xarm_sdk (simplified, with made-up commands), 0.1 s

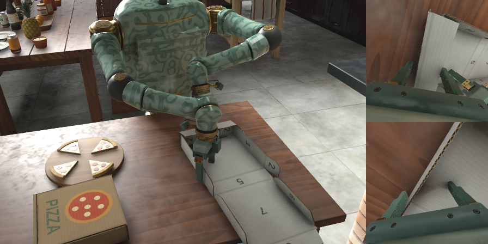R 612 -73 18, 5 -4 -100, -65 76 -6, 95. L 444 18 61, 38 -1 -92, 92 -7 38, 66. Base. Camera 1359 -466 718, -78 33 -53, 41 91 -3
right.set_servo_cartesian([612.0, -73.4, 17.7, -176.6, 0.6, -139.2])
right.set_gripper_position(735)
left.set_servo_cartesian([444.3, 18.0, 61.2, 157.5, -0.9, 86.2])
left.set_gripper_position(512)
base.move(0.0, 0.0, 0.0)

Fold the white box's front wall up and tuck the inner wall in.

right.set_servo_cartesian([611.5, -74.8, 8.1, -175.0, 0.1, -138.4])
right.set_gripper_position(733)
left.set_servo_cartesian([443.6, 18.4, 51.6, 156.6, -1.0, 86.2])
left.set_gripper_position(510)
